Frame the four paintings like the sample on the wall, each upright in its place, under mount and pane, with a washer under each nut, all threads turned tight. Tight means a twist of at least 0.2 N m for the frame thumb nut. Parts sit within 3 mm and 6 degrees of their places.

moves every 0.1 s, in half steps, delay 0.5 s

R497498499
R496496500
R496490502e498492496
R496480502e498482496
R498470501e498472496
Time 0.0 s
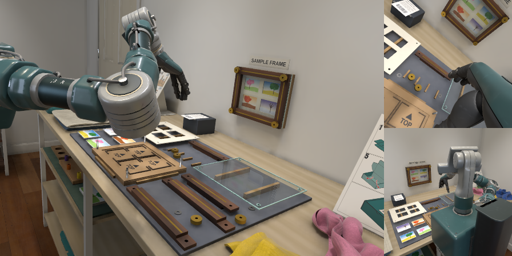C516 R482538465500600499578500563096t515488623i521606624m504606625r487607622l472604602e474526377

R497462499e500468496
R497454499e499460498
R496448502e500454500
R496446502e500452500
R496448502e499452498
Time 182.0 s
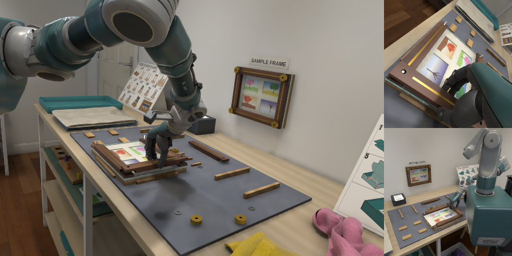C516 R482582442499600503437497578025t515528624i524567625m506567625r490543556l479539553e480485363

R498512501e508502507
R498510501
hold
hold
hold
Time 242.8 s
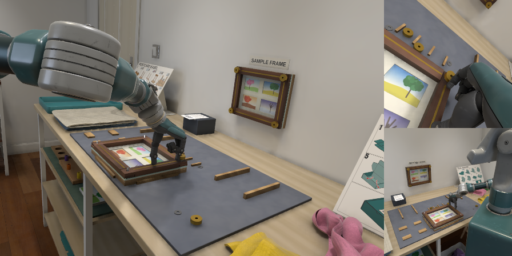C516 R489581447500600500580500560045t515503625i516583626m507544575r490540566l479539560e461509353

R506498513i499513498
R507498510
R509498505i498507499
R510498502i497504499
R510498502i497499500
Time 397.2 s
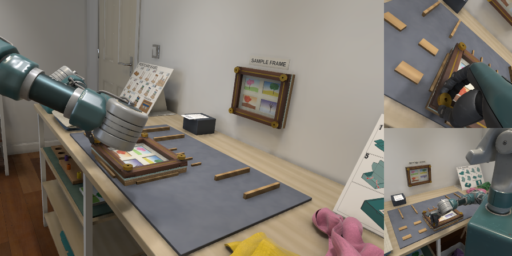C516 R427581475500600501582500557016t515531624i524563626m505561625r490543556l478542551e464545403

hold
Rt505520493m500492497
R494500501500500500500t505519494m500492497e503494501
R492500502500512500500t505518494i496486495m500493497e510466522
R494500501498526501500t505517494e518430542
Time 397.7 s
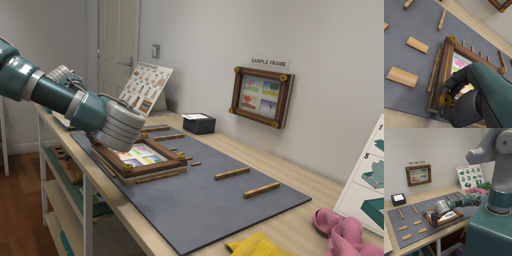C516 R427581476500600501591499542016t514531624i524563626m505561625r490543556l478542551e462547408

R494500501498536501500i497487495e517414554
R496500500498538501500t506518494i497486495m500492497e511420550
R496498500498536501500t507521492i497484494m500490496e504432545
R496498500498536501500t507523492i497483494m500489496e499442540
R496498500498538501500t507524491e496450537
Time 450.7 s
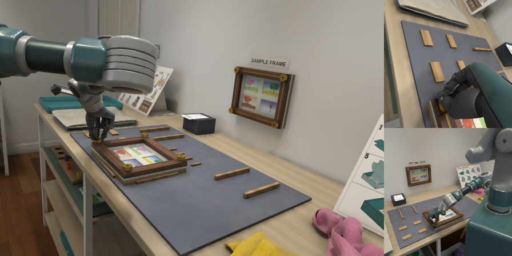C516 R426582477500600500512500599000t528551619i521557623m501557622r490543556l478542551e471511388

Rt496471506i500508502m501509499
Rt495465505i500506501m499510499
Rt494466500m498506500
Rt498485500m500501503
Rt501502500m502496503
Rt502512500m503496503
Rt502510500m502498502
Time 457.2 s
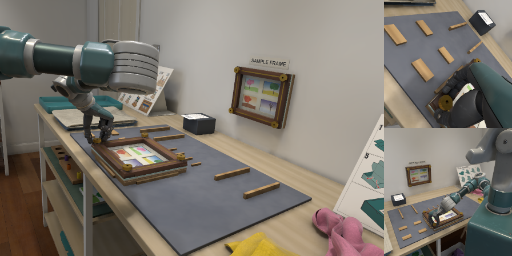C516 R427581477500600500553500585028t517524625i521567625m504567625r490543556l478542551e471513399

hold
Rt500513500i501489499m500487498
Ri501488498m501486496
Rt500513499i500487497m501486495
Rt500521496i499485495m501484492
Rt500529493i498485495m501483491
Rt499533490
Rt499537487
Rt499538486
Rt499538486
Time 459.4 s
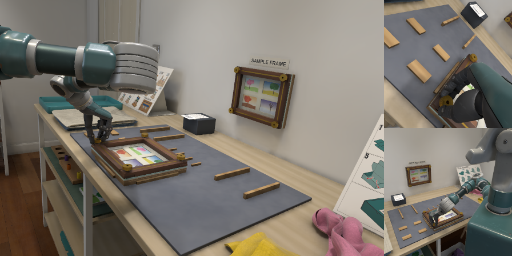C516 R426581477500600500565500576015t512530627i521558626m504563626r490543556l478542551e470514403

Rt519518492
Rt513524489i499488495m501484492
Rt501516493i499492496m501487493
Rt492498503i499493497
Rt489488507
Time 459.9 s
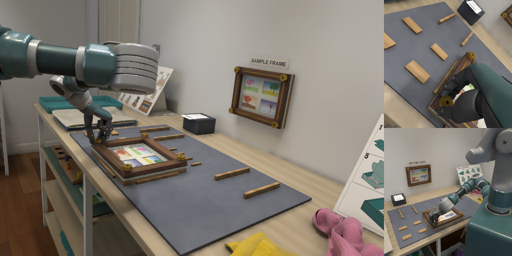C516 R427581477500600500567500574016t515528627i521557625m504561625r490543556l478542551e470514404

Rt490487506
Rt492489505
Rt492490504
hold
Rt489491502i500493497
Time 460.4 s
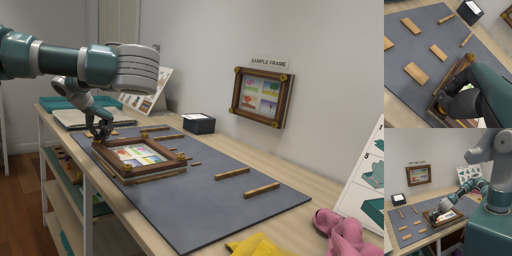C516 R427581478500600501567500574000t530549619i520553624m506557624r490543556l478542551e470514404

Rt488488502i500506500m500504499
Rt487478501i499509500m502509499
Rt486479500i497509500m502509499
R498502490t485475501i497508499m503509498
Rt488476499i499509499m502511500
Rt502489500i501510500m499506501
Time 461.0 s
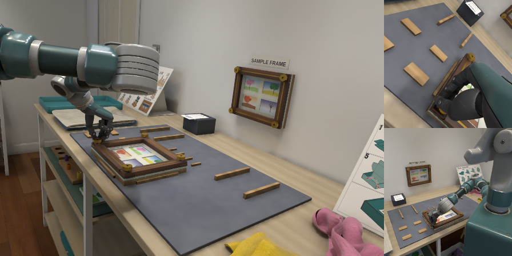C516 R427581478500600501567499574000t527541623i520553624m507557624r490543556l478542551e470514404

Rt506500501i502507502m497503503
Rt507507501m497499502
Rt503507501m497498501
hold
hold
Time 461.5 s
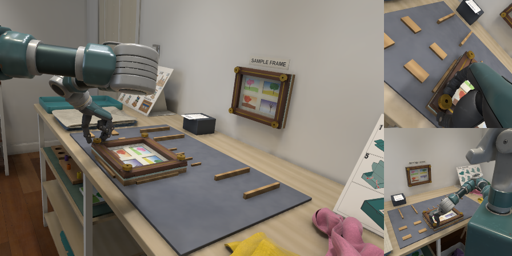C516 R427581476500600500567500574037t512516623i519566623m508571622r490543556l478542551e470514403

hold
R497498499499476498500t500501500
R496498500499452498500e506488448
R496496497500440500500
R496496497500440500500
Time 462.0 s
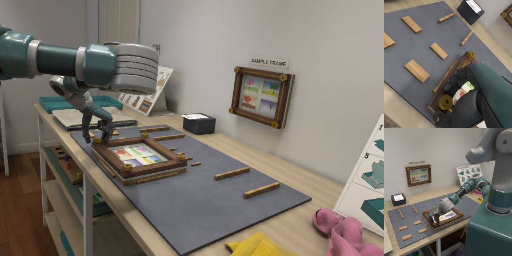C516 R427581476500600500567500574039t518518624i521573625m504573625r490543556l478542551e470514404

R496498497500440500500
R497498499502440499500
R496498497503440501500
R496500497500440500500
R496500497500440500500
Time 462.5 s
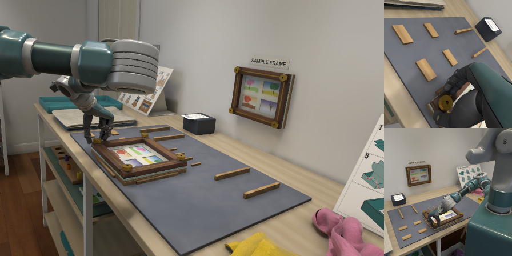C516 R426581476500600499540501592038t518519625i521573625m504573625r490543556l478542551e471512396

R497502499500444500500
R497500499502464499500e498484496
hold
R497498499500496500500
R496500497
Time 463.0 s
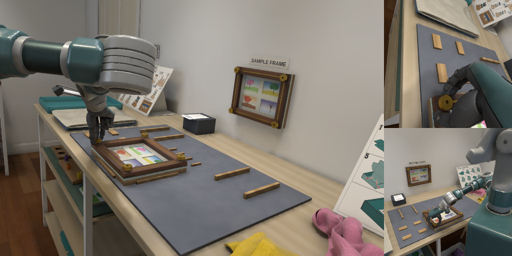C516 R426581476500600500488500599038t518519625i521573625m504573625r490543556l478542551e471511385

hold
hold
R497500499
hold
hold
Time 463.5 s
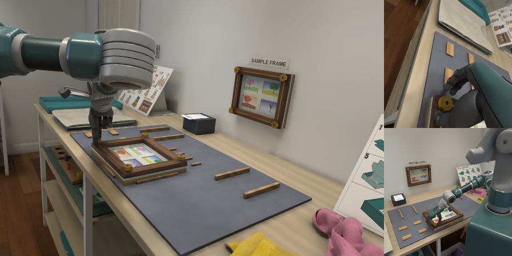C516 R426581476500600500467500594038t518519625i521573625m504573625r490543556l478542551e471508384

R496502497
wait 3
Rt500515500m500491502
Rt500518500m500488499
Rm500486497
Rt500511499m500485495
Rt500517497m501485494
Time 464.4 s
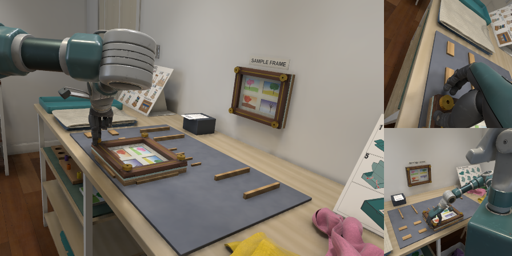C516 R426582476500600500467500594038t518519625i521573625m504573625r490543556l478542551e471508384

Rt500524493m501484493
Rt500531489m501484492
Rt499531489
Rt498531488
Rt498531488
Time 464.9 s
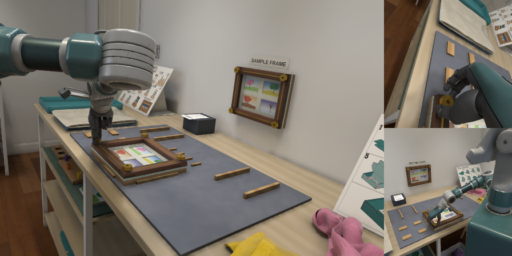C516 R426582475500600500467500594022t518530626i521573625m503562625r490543556l478542551e471508384

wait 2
R499500503500510500500
R499500503502520499500
R498500501502526499500
R498500501502526499500
hold
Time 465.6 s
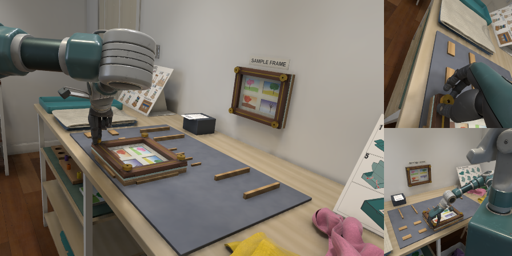C516 R426582475500600500466500594020t517533626i521573625m502563626r490543556l478542551e471508384

R499500503500508500500
hold
hold
R499500503500510500500
R499500503500520500500
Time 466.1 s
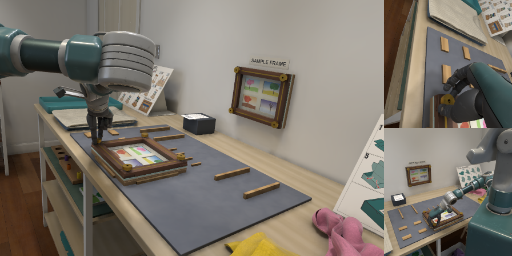C516 R425582475500600500482500598021t514533626i521573625m502565626r490543556l478542551e471509384

R499500503502526499500
R499500503502526499500
R501500502500518500500
R504500500499508498500
hold
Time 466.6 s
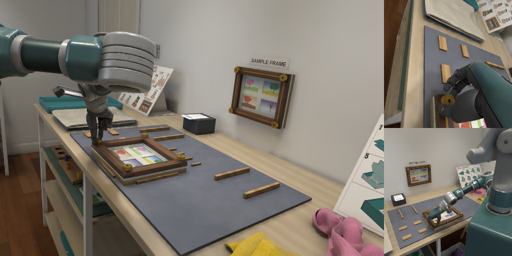C516 R425582475499600500487500599021t514533626i521573625m503566626r490543556l478542551e471509384

hold
Rt500499500m501489496
Rt500499500m500499500
Ri500501500m500501500
Rt498501499i500502500m500502500
Rt498500500i500503500m500502500
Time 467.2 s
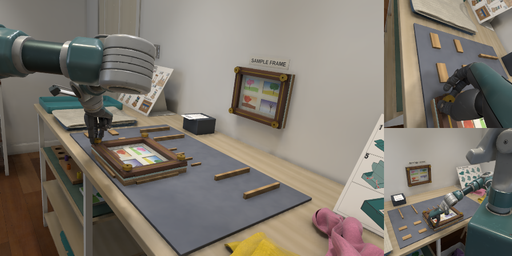C516 R425581475499600500500500600016t518539625i521573625m502566626r490543556l478542551e471511385

Rt498498500i500504500m499502500
Rt496488499i501509500m501508499r500498504l500499503
Rt495482498i502507500m503506499r500499503
Rt495485498i502504500m503503499r500498507l501498506
Rt498495499i502499500m502498499r500500504
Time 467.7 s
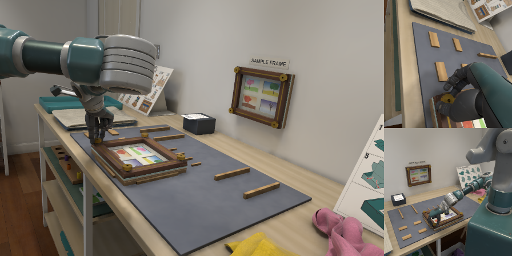C516 R426582475500600500501500600021t520535625i521574625m502568626r490543556l478542551e471511385

Rt499501500i501497500m501498500r500500504l500500503
Rt500503501i501496500r500500502l500500502
Ri500496500r500500502
Ri500496500m501500500
Ri500496500r500499501l501500501
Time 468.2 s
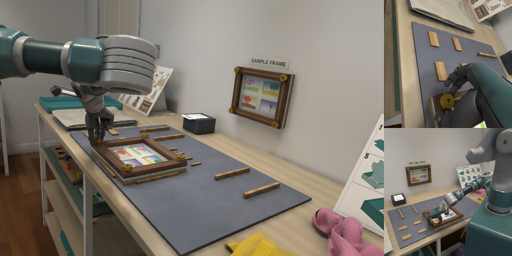C516 R426582475500600500501500600045t515519624i523583625m505574625r490541561l478540556e471511385

Ri500495500r500499501
hold
hold
Rr500500501
R498500501
R501500502
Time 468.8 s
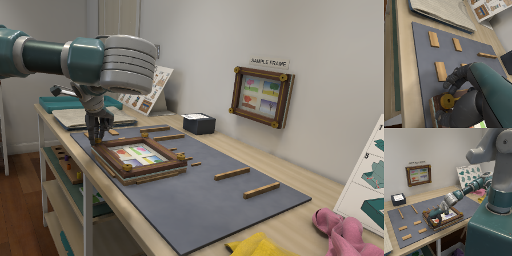C516 R426582475500600500501500600038t515521625i523576625m506573625r490541565l479539559e471511385

R502500504
R501498502
hold
hold
hold
Rt500506500i500495500m500494500
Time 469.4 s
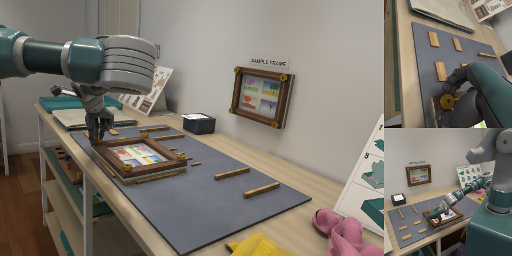C516 R426582475500600500501500600036t515521625i523573625m506573625r490540566l479539559e471511385

Rt500512500i500490500m500489500
Ri500489500m500489500
Rt501511497i500495499m500495498r500500499l500500499
Rt503526489i499491496m499489494r500500497l500500498
R497500499t505539480i498485493m499482490l500500497
Rt505538481m499481491r500500497
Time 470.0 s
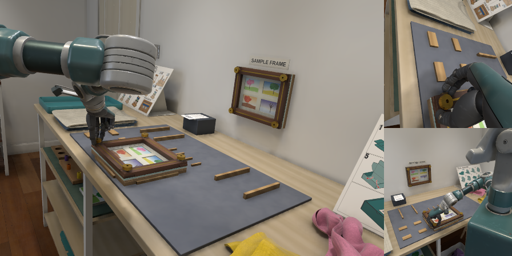C516 R426582476500600500501500600030t515524625i524570625m507569625r490540566l479539559e471511385

Rt505538480i497485494m499480490r500500497l501501498
Rr500500497l501501498
Rr500500497l501501498
Rt505536482m499481491r500500497l500500498
R496498502500506500500t505534483i497487495m499482491l500500498
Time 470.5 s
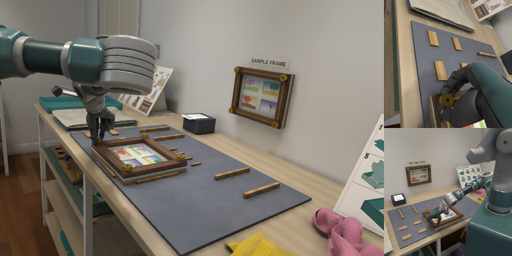C516 R426582475500600500501500600016t515532623i524561624m506565625r490540564l479539557e471511385

R498498501500518500500t505532485m499483492r500501497l500500498
R499498503502526499500t505531485i498488496l500501498
R501498502502530499500t506531486i498489496m499484492
R503498501500524500500r499501499l500501499
R503498501500514500500t507531486
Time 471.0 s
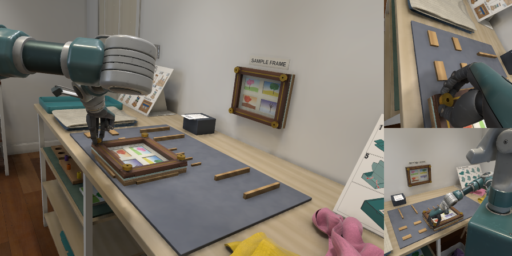C516 R426582475500600500501500600015t515532624i524561624m506565625r490540559l479540554e471511385

Rr499501499
Rt501532485i498486495m501479491r500502499
Rt500534483i498485494m501478490
hold
Rt498533484i497486495m497480491
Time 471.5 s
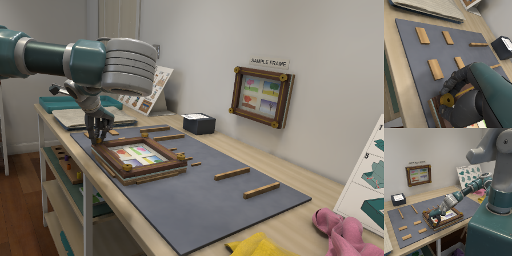C516 R426582475499600500520500598014t516533623i523560624m505565624r490542557l478542551e471512388

R501500497t497531485i498490496m493478490
R503500496500500500500
Ri499494497m497476488
Ri499497499m499476488
R508500498m497475488
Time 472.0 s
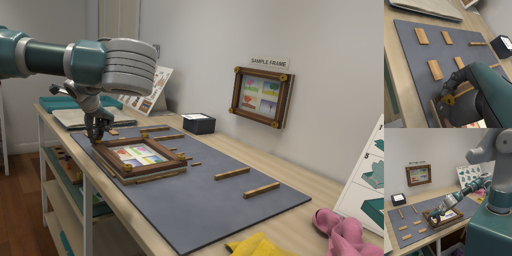C516 R426582476499600500521500598009t520536623i523556623m512565625r490543556l478542551e471512388

hold
Rt500523490i500497499m494479490
Rt500509497i500499500m496492497
Rt500499500i500501500m500501500
Ri500502500m501501500
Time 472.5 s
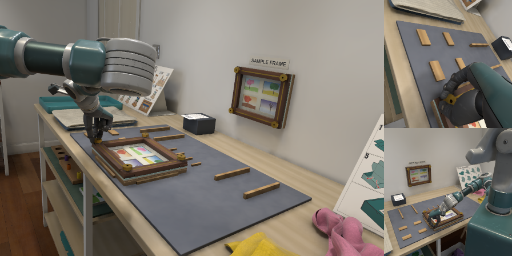C516 R425582476498600500520500598006t517538622i522553622m511566625r490543556l478542551e471512388

Rt500499500i500502500m501501500
Rt499499500i500502500m501501500
Rt498494500i500505500m501503499r500499501l500500501
Rt498488500i500512501m499506499r500498504l501498503
Rt497487500i500514502m496505499r500499503l501497504
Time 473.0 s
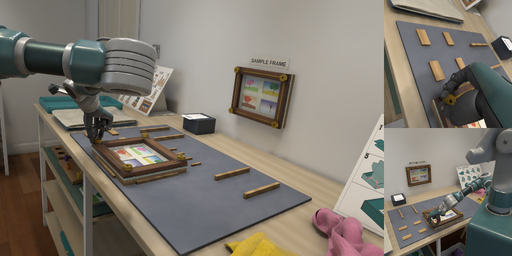C516 R425582476498600500520500598010t517536623i523555622m510568626r490543556l478542551e471512388

Rt499493501i500513502m496501500r500498506l501497504
Ri500505501m497497500r500499504l500499504
R496498500t500501501i500498501r500500504
Rr500500502l500501503
R500498500499502498500r500500502l501500502
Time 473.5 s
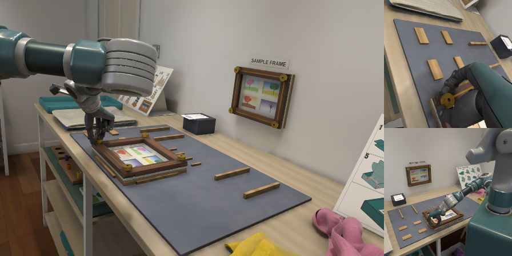C516 R426582475499600500521500598027t516527623i523566624m510573625r490542558l479540553e471512388

R502496499r500500502
Rr500500502l500500501
hold
hold
hold
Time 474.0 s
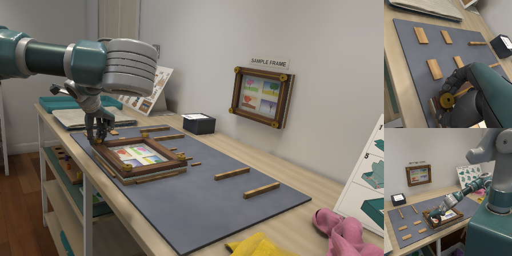C516 R426582475499600500521500598033t515523624i523571626m506571625r490541564l478539559e471512388

hold
R498498501
hold
R496498502
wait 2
Rt500503500i500496500m500498501
Rt500508500i500494500m500493501
Rt500505500i500494500m500490500
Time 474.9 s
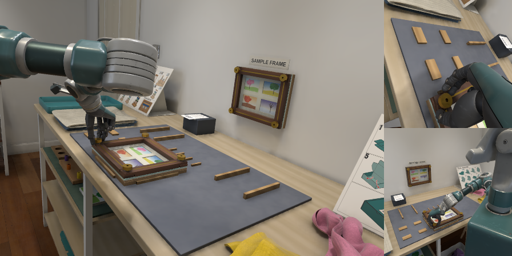C516 R427581476500600500522500598033t515523625i523571626m506571625r490541566l478539560e471512388

Rt500505500i500493500m500494500
Rt500501499i500498499m500498499
Rt501510497i500496498m500495497r500500499l500500499
Rt501518494i499493497m499491496r500500497l501500497
Rt501519494i499492497m499490496
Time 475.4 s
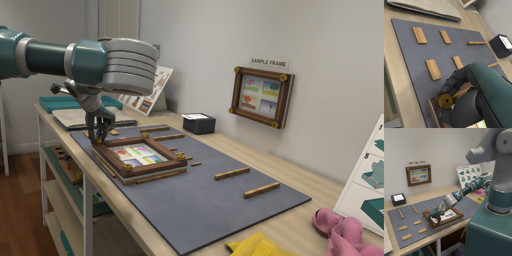C516 R427581476500600500522500598024t515528625i523566626m506566626r490541566l478539560e471512389

Rt501517495i499492498r500500497l501501497
Rm500490496r500500497l501501497
Rr500500497
Rr500500497l500500498
hold
R497498499500502500500t500518494m499489496r500501497l500500498
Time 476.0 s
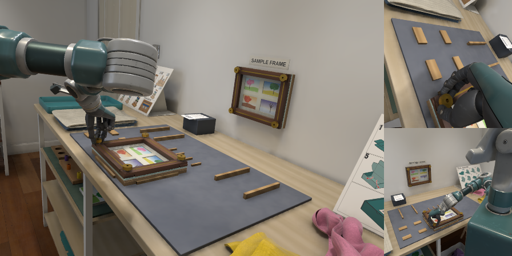C516 R427581476500600500522500598017t516531624i524562625m506564625r490541563l479539557e471512389

R499498498502514499500t500520493i498491497m499489495l500501498
R499498498502526499500t501521493i498490497m500488495
R500498500499524498500r499501498l500501499
Rt502524491i498488496m500486494l500501499
Rt503527489i498488495m499484493r499501499
R499498498t503530487i498487495m498483492r500501499
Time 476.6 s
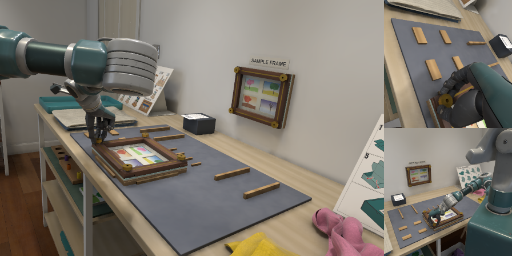C516 R427581476499600500522500597017t516531624i524562625m506564625r490541559l479540554e471512389

hold
hold
R501498497500510500500t503529488
R502498499500520500500
R500498500500524500500t503527489
R499498498500524500500
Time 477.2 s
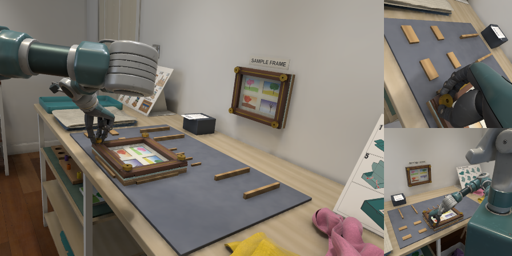C516 R426581476500600500535500594015t515532624i524561625m506564625r490543556l478542551e471513392

R501498497500516500500t503526490i498489496m500484493
R501498497
R501498497499502498500t504524491i498491497
Rm500484493
Rt504523491m500485493
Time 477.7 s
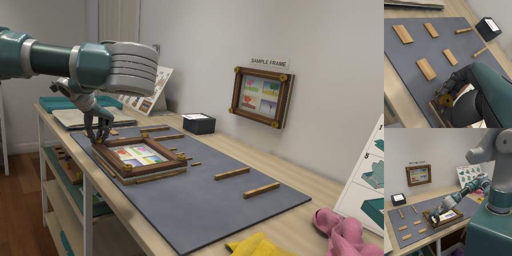C516 R426581476499600500547500589015t514532624i524560625m505564625r490543556l478542551e471513395

Ri498492497
R501498497500502500500t504525490i498490496m500484493
R501498497500510500500t504527489i498489496m499483492
R501498497499520498500t505528489m499482492
R499498498499524498500e498500528
R501498497499524498500
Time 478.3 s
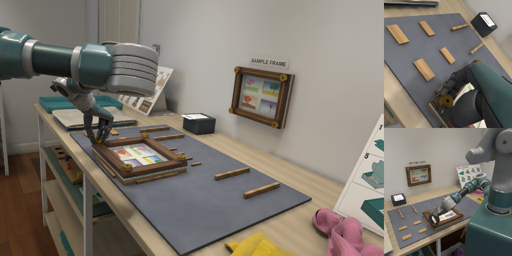C516 R426581476500600500551500586015t514532624i524560625m506564625r490543556l478542551e471514397

R501498497500516500500t507528488
R501500497500508500500
hold
hold
R501498497499512498500
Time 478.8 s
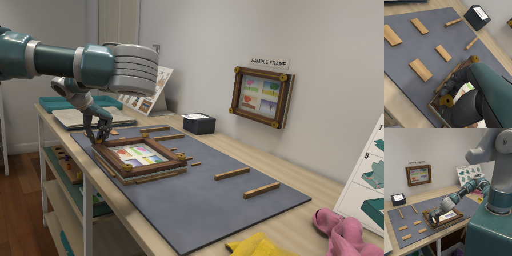C516 R426581476500600500561500579015t513532624i524559624m507565626r490543556l478542551e471514400

R501498497499522498500t509528488m498481491
R501500497498526501500
R502500495498524501500
R502498495500516500500t510528488m497480490
R502500495499508498500
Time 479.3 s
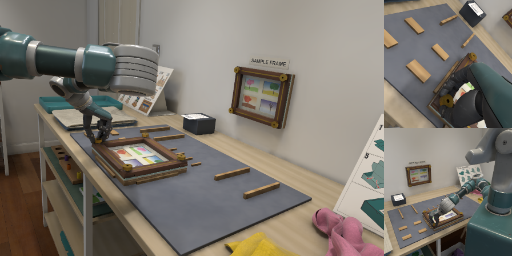C516 R426581476500600501565500576015t512532624i524558624m508565626r490543556l478542551e470515402

Rt512528488i498492497m497479490
hold
hold
R497498499500500500500
Ri497489496m500481491
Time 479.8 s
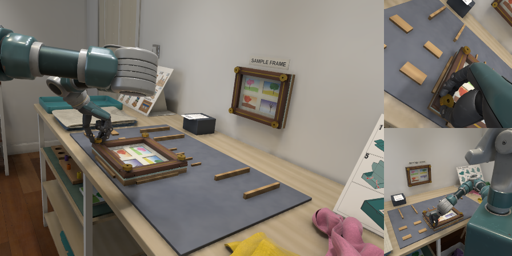C516 R426581477500600501576500565015t512532623i524558624m508566626r490543556l478542551e469516408

hold
hold
Rt506518494i498493497m500488495
Rt501503499i500499499m500498499
Rt500499500i500501500m500501500
